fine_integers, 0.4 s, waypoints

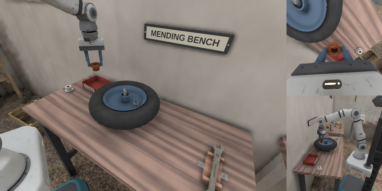R 494 251 235, 0 0 -100, -94 34 0, 49. Base. Camera 301 -420 507, 50 65 -58, 81 -58 4
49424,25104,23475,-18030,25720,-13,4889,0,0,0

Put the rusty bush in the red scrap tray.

51448,37976,12928,-11732,29105,-31,3892,-17,0,-1
